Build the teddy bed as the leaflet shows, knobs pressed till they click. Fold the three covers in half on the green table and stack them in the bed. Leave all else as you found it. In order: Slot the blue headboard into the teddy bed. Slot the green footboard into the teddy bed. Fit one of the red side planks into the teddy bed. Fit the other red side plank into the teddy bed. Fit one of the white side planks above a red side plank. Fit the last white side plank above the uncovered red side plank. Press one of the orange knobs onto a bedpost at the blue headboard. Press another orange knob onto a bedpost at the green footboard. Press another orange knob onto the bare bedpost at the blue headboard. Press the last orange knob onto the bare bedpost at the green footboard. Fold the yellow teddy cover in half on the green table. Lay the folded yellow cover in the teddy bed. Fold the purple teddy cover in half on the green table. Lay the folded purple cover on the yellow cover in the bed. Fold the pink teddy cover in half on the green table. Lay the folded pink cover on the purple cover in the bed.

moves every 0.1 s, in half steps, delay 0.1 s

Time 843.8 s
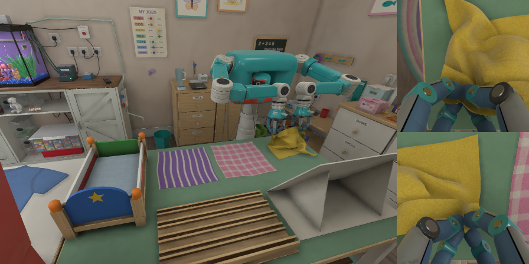C530 R604614450505598479415516550003t500494624i510500623m500510623r493500623e529562451 L640615458505597478448484416000t500506621i508500621m500493624r491500623e706563493

R503518485494500498500 L506518485492500497500
R503520482494500498500 L505520482492500497500
R504520481492500497500 L504520481491502499500
R504520481491500499500 L505520482491502499500
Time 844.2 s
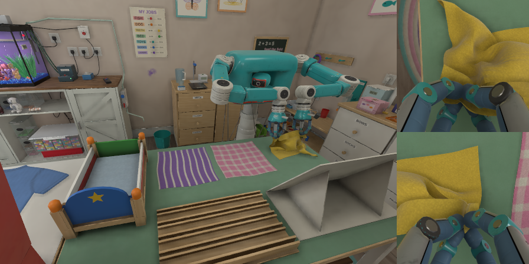C530 R605618446507596474415519549003t500494624i510500623m500510623r493500623e529564452 L641619454507596474447481417000t500506621i508500621m500493624r491500623e706564493

R504520481493500500500 L505520482494500498500
R504520481494500498500 L504520481494500498500
R504520481492500497500 L504518481491500499500
R504518481492500497500 L505518482491500499500
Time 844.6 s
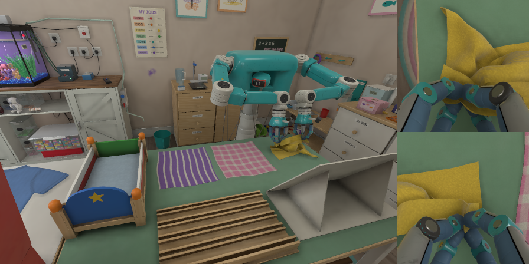C530 R606622441508595469415523548003t500494624i510500623m500510623r493500623e529566452 L643623450508595469447477418000t500506621i508500621m500493624r491500623e705566493

R505516482494500498500 L505516482494500498500
R504514483496500499500 L504514483494500498500
R502512490496500499500 L504510488
R500508493 L503508492
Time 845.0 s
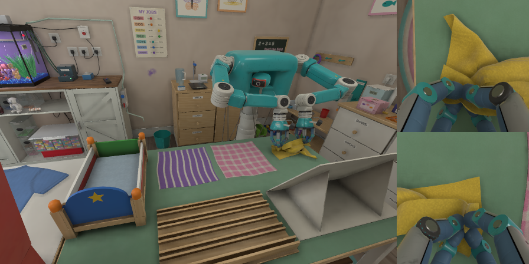C530 R607625437509593465416525547003t500494624i510500623m500510623r493500623e530567453 L644626446509593464446474420000t500506621i508500621m500493624r491500623e704568493

L501504498498500499500
hold
hold
hold
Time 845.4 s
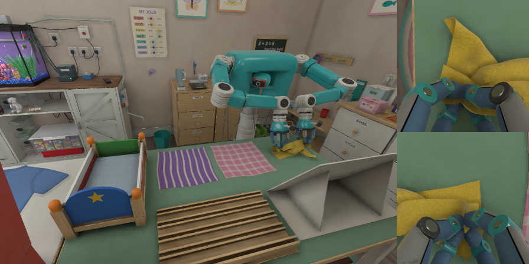C530 R607625436509593464416526547003t500494624i510500623m500510623r493500623e530568453 L644627445509593464446474420000t500506621i508500621m500493624r491500623e704568493

R500494500 L500492500
R500484500502500501500 L500484500502500501500
R499472502504500501500 L499472502505500503500
R500464503506500502500 L499464504508500503500
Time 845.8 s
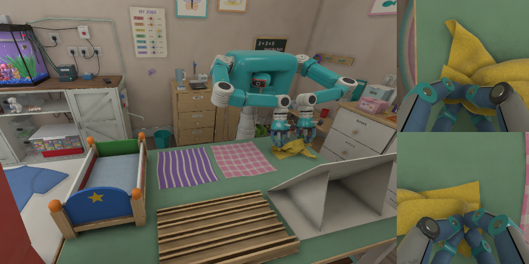C530 R607623436508593465416525547003t500494624i510500623m500510623r493500623e530567452 L644624445509593465447475419000t500506621i508500621m500493624r491500623e704567493

R499456504508500503500 L499456504509500501500
R499450504510500502500 L498450506510500502500
R498450506510502502500 L498450506510500502500
R498450506510502502500 L500450507510500502500
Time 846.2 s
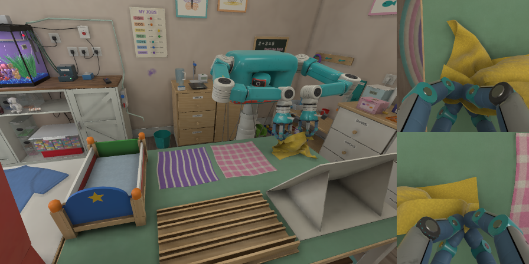C530 R607613437507596472415521549003t500494624i510500623m500510623r493500623e530561451 L644614446507596472447480418000t500506621i508500621m500493624r491500622e705562492

R500452507510500502500 L499450509510500502500
R499454509510500502500 L498454510509500504500
R496452512508500503500 L498452510508500503500
R497450515506500502500 L497452515507500500500
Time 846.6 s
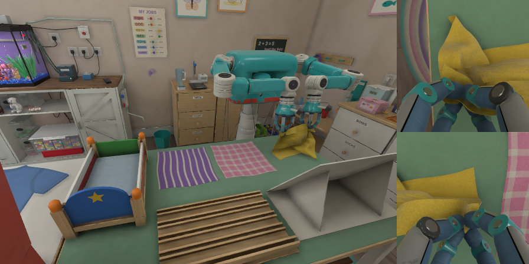C530 R607602439505598479415515551003t500494624i510500623m500510623r493500623e531555450 L643603447504598479448485416000t500506621i508500621m500493624r491500622e705556491

R496450519506500502500 L493448520507500500500
R495448524506500502500 L493448524506500502500
R493450527506500502500 L493450527506500502500
R494452530504500501500 L494452530506500502500
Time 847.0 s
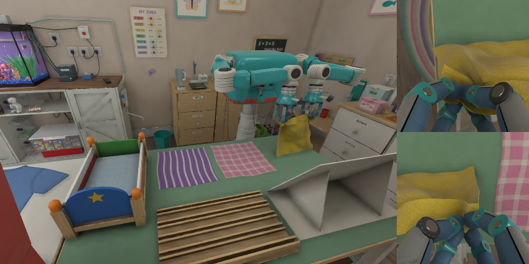C530 R606590443504599484415512551003t500494624i510500623m500510623r493500623e532549450 L642592452504599484448488416000t500506621i508500621m500493624r491500622e705550490

R493460531506500502500 L494458533506500502500
R491464533506500502500e497468500 L493466534506500502500e505460503
R492474536506500502500e493460503 L492474536507500500500e502464501
R491482537506500502500e496472502 L491482537507500500500e505468503
